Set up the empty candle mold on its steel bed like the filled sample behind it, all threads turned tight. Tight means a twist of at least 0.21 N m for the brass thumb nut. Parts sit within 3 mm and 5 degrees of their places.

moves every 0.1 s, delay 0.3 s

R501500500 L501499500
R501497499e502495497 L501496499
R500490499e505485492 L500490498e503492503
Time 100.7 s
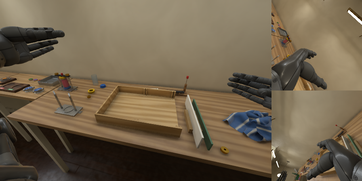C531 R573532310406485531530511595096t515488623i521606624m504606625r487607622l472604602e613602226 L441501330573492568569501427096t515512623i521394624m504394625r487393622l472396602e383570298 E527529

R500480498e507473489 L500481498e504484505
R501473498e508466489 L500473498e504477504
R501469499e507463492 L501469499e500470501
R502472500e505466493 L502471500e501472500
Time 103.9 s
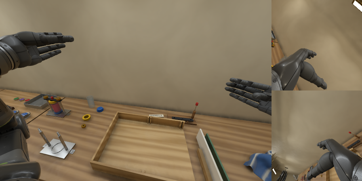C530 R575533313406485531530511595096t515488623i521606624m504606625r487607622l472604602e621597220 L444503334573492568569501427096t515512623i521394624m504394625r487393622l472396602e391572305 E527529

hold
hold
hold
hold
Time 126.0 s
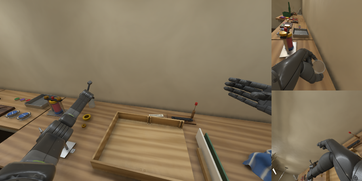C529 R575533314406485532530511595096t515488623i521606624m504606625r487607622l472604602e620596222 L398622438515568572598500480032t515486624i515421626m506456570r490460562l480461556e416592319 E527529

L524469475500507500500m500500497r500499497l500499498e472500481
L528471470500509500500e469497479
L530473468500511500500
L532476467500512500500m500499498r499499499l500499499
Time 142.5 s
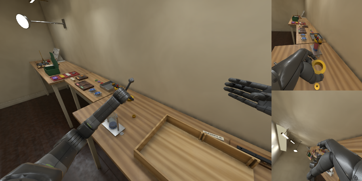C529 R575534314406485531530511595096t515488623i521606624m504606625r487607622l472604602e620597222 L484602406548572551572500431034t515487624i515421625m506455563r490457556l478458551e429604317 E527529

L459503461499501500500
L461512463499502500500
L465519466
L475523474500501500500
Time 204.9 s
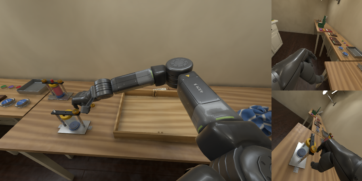C540 R429605337475597507407474525023t516521625i514575625m506543574r490540566l478539559e540550337 L351583269490571570599499514041t515492624i515416625m506457574r490460566l479461559e381588170 E473539

R502499484
R498499481i501498500e495499500
R494500479
R491500481
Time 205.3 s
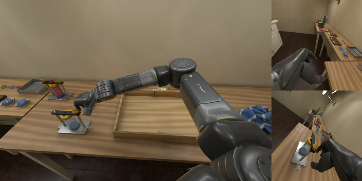C540 R432605334475597508407474526022t516521625i514573625m506543574r490540566l478539559e544550337 L351583269490571570599499514041t515492624i515416625m506457574r490460566l479461559e381588170 E473539

R492500488i501506501
R495499496i500507501
Ri500507501
Ri499504500
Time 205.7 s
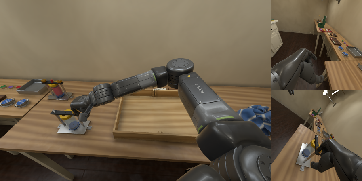C540 R430605328475596507407474525019t516522625i516567625m506543574r490540566l478539559e541550338 L350583269490571570599499514041t515492624i515416625m506457574r490460566l479461559e381588170 E473539

hold
R501499502
R498499504
R495499505i498502500
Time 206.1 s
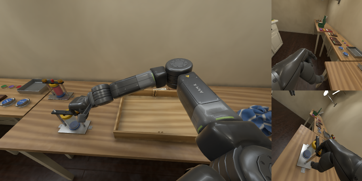C540 R430605327475597507407474525021t516522625i516572625m506543574r490540566l478539559e540550338 L351583269490571570599499514041t515492624i515416625m506457574r490460566l479461559e381587170 E473539

R494499505
R494499506
R494500507i497507501
R495500508
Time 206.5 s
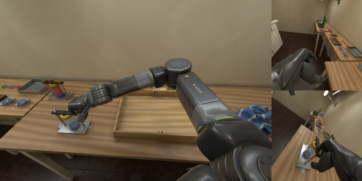C539 R428605328475597507407474524020t516522625i516569625m506543574r490540566l478539559e539550338 L351583269490571570599499514041t515492624i515416625m506457574r490460566l479461559e381587170 E473539

R496499510i497508501
R498499511i497508501
R499499513
R501500512
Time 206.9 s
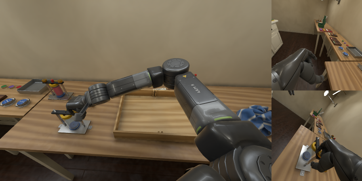C539 R426605328475597507407474524020t516522625i516570625m506543574r490540566l478539559e537550338 L351583269490571570599499514041t515492624i515416625m506457574r490460566l479461559e381587171 E473539

R502499510i499498499
R503499509i500495499
R503499508i500493499
R505499507i500492499
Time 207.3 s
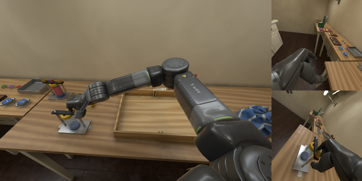C540 R425605331475597507407474524025t516522625i513581626m506543574r490540566l478539559e537550337 L351583269490571570599499514041t515492624i515416625m506457574r490460566l479461559e382587170 E473539

R506499506i501491499
R507499505i501490499
R508499504i501490499
R509499502i502489499
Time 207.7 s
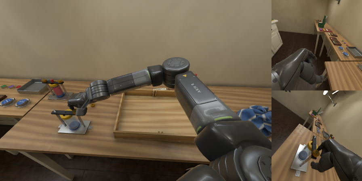C540 R426605334475597507407474525025t516521625i513579626m506543574r490540566l478539559e538549337 L351583269490571570599499514041t515492624i515416625m506457574r490460566l479461559e382587170 E473539

R509499500
R509499498i502490499
R508500496i502490499
R508500494i502491499
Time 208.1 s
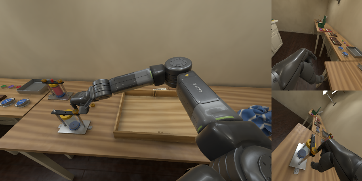C540 R428605336475597507407474525023t516521625i514575625m506543574r490540566l478539559e540549337 L351583269490571570599499514041t515492624i515416625m506457574r490460566l479461559e382587170 E473539

R507500493
R506499492
R504499492i501498500
R503500491i501500500
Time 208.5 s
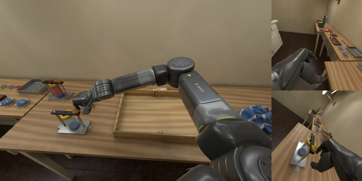C540 R430605336475597508407474526019t516522625i515569625m506543574r490540566l478539559e542549337 L351583269490571570599499514041t515492624i515416625m506457574r490460566l479461559e381588170 E473539

R502500490i501501500
R501500489i501502500
R500500488i501503501
R498500488i501504501
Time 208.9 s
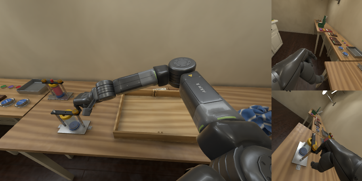C540 R431605334475597508407474526018t516522625i515567625m506543574r490540566l478539559e543550337 L350583269490571570599499514041t515492624i515416625m506457574r490460566l479461559e381588170 E473539

R496500487i501505501
R494500487i501506501
R500499499500500500500i502507501
Ri502509501
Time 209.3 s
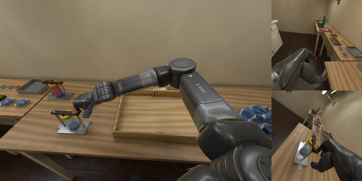C540 R432605332475596508407474527019t516522625i515567625m506543574r490540566l478539559e543550337 L350583269490571570599499514041t515492624i515416625m506457574r490460566l479461559e381588169 E473539

Ri501509501
Ri500509501
Ri500510501
Ri500511501
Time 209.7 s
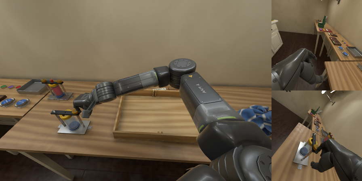C540 R432605333475596508408474528019t516522625i516568625m506543574r490540566l478539559e543551338 L350583269490571570599499514041t515492624i515416625m506457574r490460566l479461559e381588170 E473539

R499498498t499498500i499514501
R503495498499499497500t499497500i499516501
R506490497499499494500i499516501
R503485498498499492500i499514500
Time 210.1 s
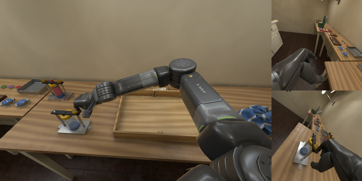C540 R432605333475597508407474527020t516522625i516569625m506543574r490540566l478539559e543550338 L350583269490571570599499514041t515492624i515416625m506457574r490460566l479461559e381588170 E473539

R498483498497500491500
R489486500497500492500
R481490502498500492500i500499500
R472496505498500492500i500492500
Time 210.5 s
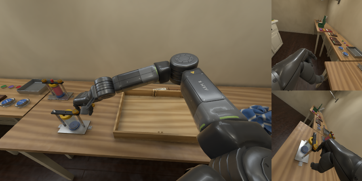C540 R434601332483598506406482527028t515519625i515581626m506543574r490540566l478539559e543545337 L350583269490571570599499514041t515492624i515416625m506457574r490460566l479461559e381588170 E473539

R470500506498500491500i500491500
R477505504498500493500i500493500
R487507502498500495500
R496505501499500498500
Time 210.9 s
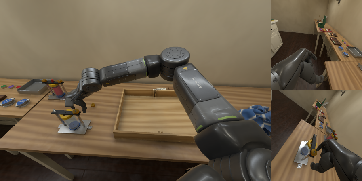C540 R427599333494600503404493528028t515519625i515580625m506543574r490540566l478539559e533540336 L351583269490571570599499514041t515492624i515416625m506457574r490460566l479461559e381588170 E473539

hold
hold
hold
Ri500499500
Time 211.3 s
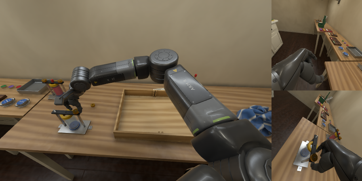C540 R422601334500600500404500528026t515519625i515575625m506543574r490540566l478539559e524541334 L351583269490571570599499514041t515492624i515416625m506457574r490460566l479461559e382587170 E473539

R501502499500499500500t500505500i500495500
R501505499500498500500
R502505500t500506500i500495500
Rt500506500i500495500
Rt500506500i500495500
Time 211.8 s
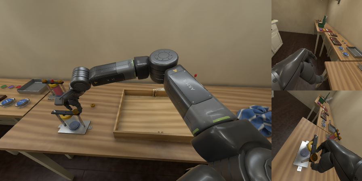C540 R422601334500600501404500528024t515519625i515574625m506543574r490540566l478539559e523541334 L351583269490571570599499514041t515492624i515416625m506457574r490460566l479461559e382587170 E473539

Rt500503500i500494500
Rt500500499i500494500
Rt501513496i502488496m500500499r500500499l500500499
Rt503526491i504477491m500500497r500500497l500500497
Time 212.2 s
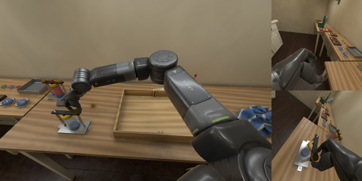C540 R422603334500600501403500526015t515526625i515568626m506543574r490540566l478539559e523542334 L351583269490571570599499514041t515492624i515416625m506457574r490460566l479461559e382587170 E473539

Rt504536485i506469485l501500497
Rt503535486m500500497r500500497
Rm500500497r500500497l501501498
R501498499m500500497l501501498
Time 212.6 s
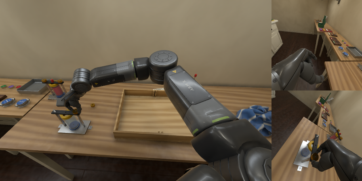C540 R422603334500600501404500526012t515527624i515565625m506543573r490540565l478539558e524542334 L351583269490571570599499514041t515492624i515416625m506457574r490460566l479461559e382587170 E473539

Rm500500497r500500497l500500498
R501497499m500500497r500500497l500500498
hold
Rm500500497r500501497l500501498
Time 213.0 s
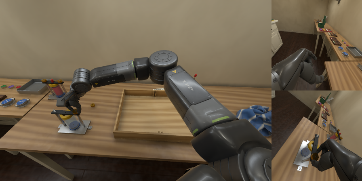C540 R422603334500600501404500526011t516528624i515565625m507544569r490540561l479540555e523542334 L351583269490571570599499514041t515492624i515416625m506457574r490460566l479461559e382587170 E473539

hold
hold
R501498499500503501500m500501498r499501499l500501499
R501498499500509501500
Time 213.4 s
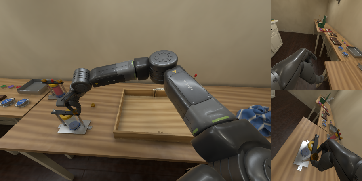C540 R422603334500600501404500526011t516528624i515565625m507544566r491540558l479540553e523542334 L351583269490571570599499514041t515492624i515416625m506457574r490460566l479461559e382587170 E473539

R501497499500515500500
R501497499500518500500r500501499
R501497500500518500500
R502497500500518501500
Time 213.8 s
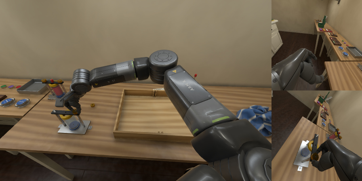C540 R422603334500600501404500529012t515528624i515565625m507544563r490542557l478542551e523541333 L351583269490571570599499514041t515492624i515416625m506457574r490460566l479461559e382587170 E473539

R502497500500518500500
R502497501500518500500t510533487r500501500
R502497500501518500500
R502497500501519500500t513533486i505471487
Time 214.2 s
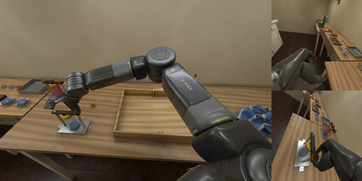C540 R422603334500600500413500549011t510528624i515564625m507545563r490542556l478542551e521539332 L351583269490571570599499514041t515492624i515416625m506457574r490460566l479461559e382587170 E473539

R502498500500516500500
R502498500500512500500
R502498500500508500500t515533486
R502498499500507500500
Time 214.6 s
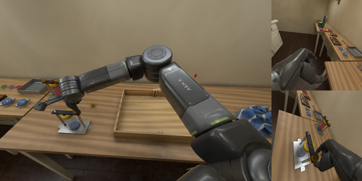C540 R422603334500600501429499571011t508529624i516564625m507545563r490543556l478542551e517537330 L351583269490571570599499514041t515492624i515416625m506457574r490460566l479461559e382587170 E473539

R502498499500507500500
R502498499500507500500t516533486
R502498499500506500500
R502498499500506500500t517533486
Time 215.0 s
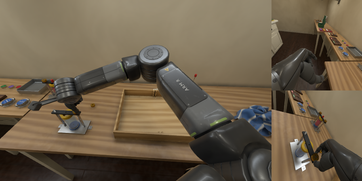C540 R422603334500600500439499579010t508529623i517564625m507545563r490543556l478542551e514537329 L351583269490571570599499514041t515492624i515416625m506457574r490460566l479461559e382587170 E473539

R502498499500507499500e492495495
R502498499500507499500t518534485
R502498499500507500500
R502499499500498501500t519534485
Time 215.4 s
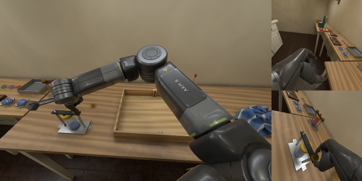C540 R422603334499600500445499583010t508529623i517564625m507545563r490543556l478542551e513537329 L351583269490571570599499514041t515492624i515416625m506457574r490460566l479461559e382587170 E473539

hold
hold
R501499499
hold
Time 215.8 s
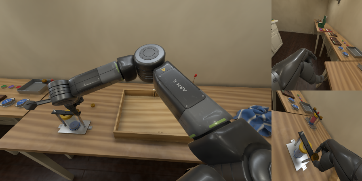C540 R422603334500600501449499586010t509529624i517564625m507545563r490543556l478542551e512536328 L351583269490571570599499514041t515492624i515416625m506457574r490460566l479461559e382588170 E473539

R501498499500498500500t510518495i501485495
R501498499500492500500t499500500i500499500
R501497499500491500500t500499500i500501500
R501496500t500499500i500501500
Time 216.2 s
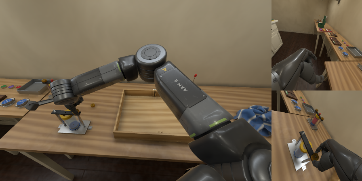C540 R422603334499600501446499584011t512529624i517564625m507545563r490543556l478542551e512536328 L351583269490571570599499514041t515492624i515416625m506457574r490460566l479461559e382587170 E473539

R501495500t501498500i500501500
R501494500500500500500i500502500
R501495500t502493500i499506500m500499504r500498503l500498502
Rt503495500m500498507r500497504l501498503
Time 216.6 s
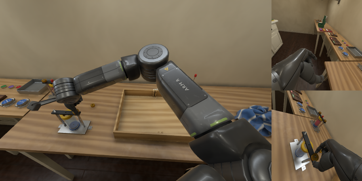C540 R422602334500600500439499579015t511526624i517567625m507545563r490543556l478542551e514536329 L351583269490571570599499514041t515492624i515416625m506457574r490460566l479461559e382588170 E473539

Ri498503500m500498507r500498507l501498506
R502499500t502500500m500500506
Rm499501505r500500504l500499503
Rl500500502
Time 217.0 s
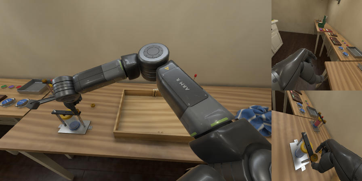C540 R422601334500600500439500579022t514521624i517572625m507543568r490541559l479540554e514535329 L351583269490571570599499514041t515492624i515416625m506457574r490460566l479461559e382588170 E473539

Rr500500502l500500502
Rm500500501r500500502
hold
R502500500
hold
